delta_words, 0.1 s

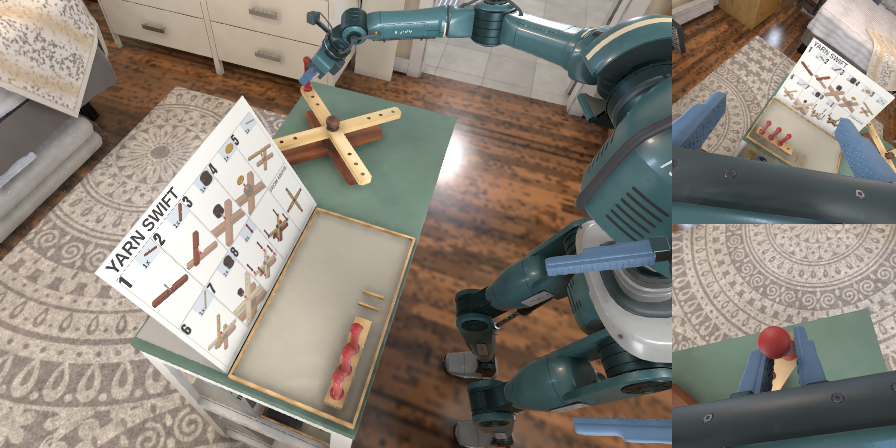R -62 674 985, -56 80 23, 37 -1 93, 21. L 194 315 126, -86 50 13, 3 -21 98, 110. Base. Camera 777, 2 80 60, 100 -2 0

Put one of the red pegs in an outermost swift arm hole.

R right 0 open 11
